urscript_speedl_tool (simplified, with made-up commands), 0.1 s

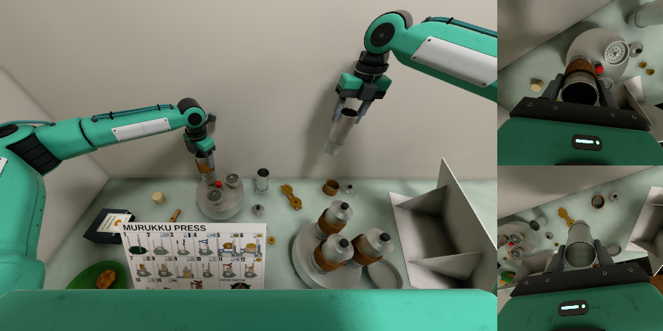R 300 276 454, 0 100 -1, 99 0 -10, 55. L -175 469 459, 0 100 0, 80 0 -60, 66. Base. Head 0 47. Camera 718, 0 73 68, 100 0 0

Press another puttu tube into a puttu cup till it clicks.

right: speedl(in_tool([0.000, 0.000, 0.000, 0.00, 0.00, 0.00]), a=5)
right: rq_move(151)
left: speedl(in_tool([-0.003, -0.002, 0.060, 0.00, 0.00, 0.00]), a=5)
left: rq_move(102)
set_base([0.000, 0.000, 0.00])
set_head([0.00, 0.00])
